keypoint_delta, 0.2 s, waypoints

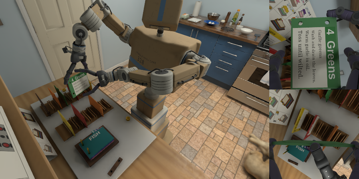R -289 470 614, -23 96 -18, 32 24 92, 126, tips 0 -84 140, 0 83 141. L -272 505 604, -97 14 -21, -20 -93 31, 126, tips 0 71 146, 0 -71 147. Base. Camera 786, 2 67 74, 100 -4 0

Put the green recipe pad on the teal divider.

R500500500t500505503i500493503 L498501500505518495496480507t500487500i500512500 B500500500
